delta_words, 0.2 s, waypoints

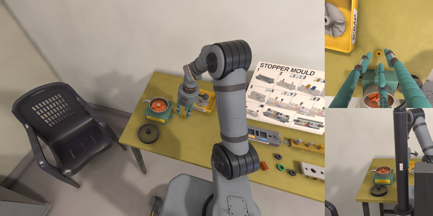R 126 694 489, 0 100 0, 51 0 -86, 48. Base. Camera 1586, 0 80 60, 100 0 0

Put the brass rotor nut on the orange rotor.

R down 10 tipaway 0 B500500500
